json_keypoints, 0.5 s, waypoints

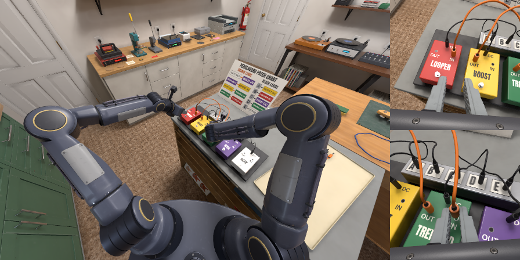R 551 -79 107, 68 -25 -69, -34 -94 0, 13. L 608 150 179, 60 -38 -71, -54 -84 -1, 25. Base. Camera 50 11 688, 64 8 -77, 12 -99 0
{"right": {"points": [470.2, -49.2, 190.4, 556.8, -63.2, 107.0, 545.8, -94.1, 107.1]}, "left": {"points": [536.5, 194.8, 264.2, 596.3, 130.8, 179.2, 620.4, 168.5, 179.6]}, "base": [0.0, 0.0, 0.000]}

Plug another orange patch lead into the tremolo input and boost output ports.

{"right": {"points": [467.6, -49.1, 162.2, 552.2, -69.0, 78.8, 545.4, -87.8, 78.9]}, "left": {"points": [536.1, 194.7, 264.4, 596.0, 130.8, 179.3, 620.1, 168.5, 179.8]}, "base": [0.3, 0.1, 0.000]}
